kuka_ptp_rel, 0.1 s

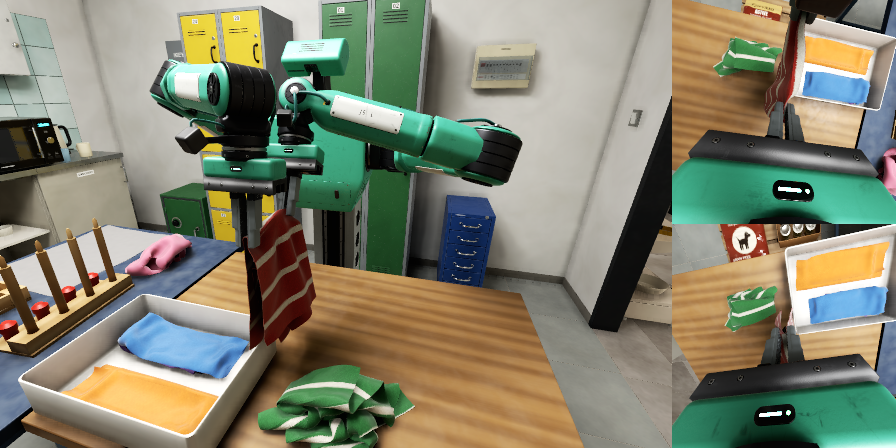R joints 117 -3 -111 57 -63 82 56, 694 87 312, 15 1 -99, 0 -100 -1, 10. L joints 98 32 -75 115 79 -101 79, 558 92 314, 43 0 -90, 0 -100 0, 4. Torso joints 595. Base. Camera 1081 338 516, -89 -25 -38, -27 96 0

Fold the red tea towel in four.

R: PTP_REL {A1 -0.23, A2 0.19, A3 -0.07, A4 -0.66, A5 -0.10, A6 0.17, A7 -0.77}
R: GRIP(5.5)
L: PTP_REL {A1 0.27, A2 -0.65, A3 -0.59, A4 -0.83, A5 -0.45, A6 0.52, A7 -0.10}
L: GRIP(4.1)
